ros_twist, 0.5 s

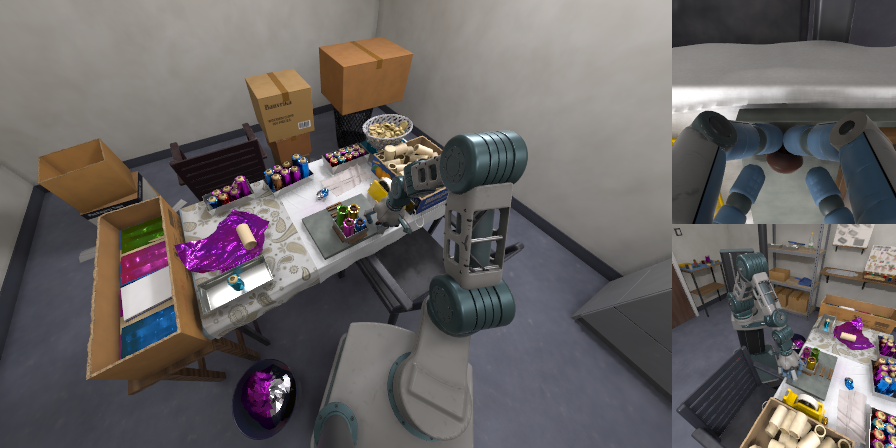R 564 184 39, 15 17 -97, -7 99 16, 35, tips 0 -14 156, 13 0 155, 0 39 157, -36 0 157. Base. Head 19 54. Camera 9 186 766, 56 19 -81, 32 -95 0

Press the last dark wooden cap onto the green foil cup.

twist: {linear: {x: 0.000, y: 0.000, z: 0.000}, angular: {x: 0.00, y: 0.00, z: 0.00}}
gripper: {position: 0.039}
thumb: {thumb_x: 0.000, thumb_y: 0.000, thumb_z: 0.000}
index: {index_x: 0.000, index_y: 0.000, index_z: 0.000}
middle: {middle_x: 0.000, middle_y: 0.003, middle_z: -0.002}
ring: {ring_x: -0.010, ring_y: 0.000, ring_z: -0.001}
cmd_vel: {linear: {x: 0.000, y: 0.000}, angular: {z: 0.000}}
head: {pan: 0.00, tilt: 0.00}
